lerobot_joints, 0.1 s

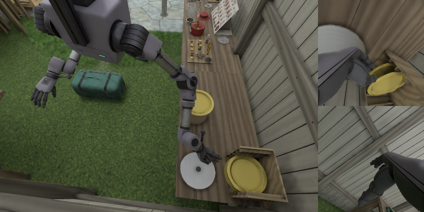R joints -55 14 138 -24 -18 16, 284 -303 1094, 52 -19 -83, 84 26 47, 96, tips 15 -12 123, 26 105 124, 5 106 125, -16 106 122, -40 102 103. L joints -24 42 75 -10 -55 -72, 219 747 942, 10 99 -11, 1 11 99, 18, tips 15 -30 124, 22 -63 125, 5 -63 125, -11 -40 66, -27 -38 59. Torso joints 642. Base. Camera 514 510 1867, -47 -19 -86, -35 94 -2
{"right_j1.pos": -54.9, "right_j2.pos": 14.4, "right_j3.pos": 138.3, "right_j4.pos": -24.2, "right_j5.pos": -18.1, "right_j6.pos": 16.3, "right_grip.pos": 100, "right_thumb_x.pos": 15.0, "right_thumb_y.pos": -12.2, "right_thumb_z.pos": 123.0, "right_index_x.pos": 25.9, "right_index_y.pos": 105.5, "right_index_z.pos": 124.4, "right_middle_x.pos": 5.0, "right_middle_y.pos": 106.4, "right_middle_z.pos": 125.3, "right_ring_x.pos": -16.1, "right_ring_y.pos": 106.3, "right_ring_z.pos": 121.7, "right_little_x.pos": -39.7, "right_little_y.pos": 102.1, "right_little_z.pos": 103.2, "left_j1.pos": -24.1, "left_j2.pos": 41.7, "left_j3.pos": 74.6, "left_j4.pos": -10.4, "left_j5.pos": -54.6, "left_j6.pos": -72.2, "left_grip.pos": 19, "left_thumb_x.pos": 14.6, "left_thumb_y.pos": -30.1, "left_thumb_z.pos": 123.9, "left_index_x.pos": 21.9, "left_index_y.pos": -63.4, "left_index_z.pos": 125.4, "left_middle_x.pos": 5.0, "left_middle_y.pos": -63.4, "left_middle_z.pos": 124.9, "left_ring_x.pos": -11.3, "left_ring_y.pos": -40.0, "left_ring_z.pos": 65.9, "left_little_x.pos": -27.1, "left_little_y.pos": -37.9, "left_little_z.pos": 59.4, "t1.pos": 642.3, "forward.pos": 0.0, "left.pos": 0.0, "turn_left.pos": 0.0}

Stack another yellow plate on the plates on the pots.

{"right_j1.pos": -54.9, "right_j2.pos": 14.5, "right_j3.pos": 138.2, "right_j4.pos": -24.5, "right_j5.pos": -18.1, "right_j6.pos": 16.6, "right_grip.pos": 100, "right_thumb_x.pos": 15.0, "right_thumb_y.pos": -12.0, "right_thumb_z.pos": 123.1, "right_index_x.pos": 25.9, "right_index_y.pos": 105.4, "right_index_z.pos": 124.4, "right_middle_x.pos": 5.0, "right_middle_y.pos": 106.3, "right_middle_z.pos": 125.3, "right_ring_x.pos": -16.1, "right_ring_y.pos": 106.2, "right_ring_z.pos": 121.8, "right_little_x.pos": -39.7, "right_little_y.pos": 102.0, "right_little_z.pos": 103.2, "left_j1.pos": -22.7, "left_j2.pos": 42.1, "left_j3.pos": 70.9, "left_j4.pos": -10.1, "left_j5.pos": -50.5, "left_j6.pos": -74.0, "left_grip.pos": 19, "left_thumb_x.pos": 14.7, "left_thumb_y.pos": -30.0, "left_thumb_z.pos": 123.9, "left_index_x.pos": 21.8, "left_index_y.pos": -63.4, "left_index_z.pos": 125.4, "left_middle_x.pos": 5.0, "left_middle_y.pos": -63.4, "left_middle_z.pos": 124.9, "left_ring_x.pos": -11.4, "left_ring_y.pos": -40.0, "left_ring_z.pos": 66.0, "left_little_x.pos": -27.2, "left_little_y.pos": -37.9, "left_little_z.pos": 59.5, "t1.pos": 642.3, "forward.pos": -0.2, "left.pos": 0.0, "turn_left.pos": 0.0}
